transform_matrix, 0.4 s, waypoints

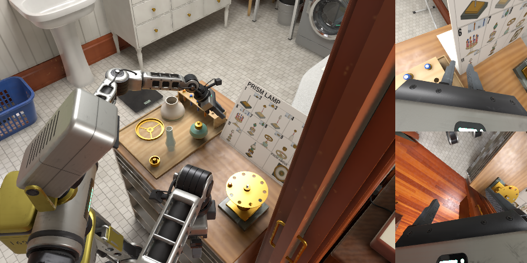R 388 -110 398, 0 0 -100, 0 100 0, 110. L 535 539 133, 63 -9 -77, -5 -100 8, 28. Base. Camera 378 -453 1151, 3 66 -75, 100 -5 0
right matrix: -1.000 0.002 0.000 0.388 0.002 1.000 0.000 -0.110 0.000 0.000 -1.000 0.398; gripper: 0.110
left matrix: 0.771 -0.048 0.635 0.535 0.014 -0.996 -0.092 0.539 0.636 0.080 -0.767 0.133; gripper: 0.028
base: 0.000 0.000 0.000

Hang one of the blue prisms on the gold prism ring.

right matrix: -1.000 0.001 0.000 0.389 0.001 1.000 0.000 -0.110 0.000 0.000 -1.000 0.399
left matrix: 0.836 0.164 0.523 0.534 0.139 -0.987 0.087 0.616 0.530 0.000 -0.848 0.117
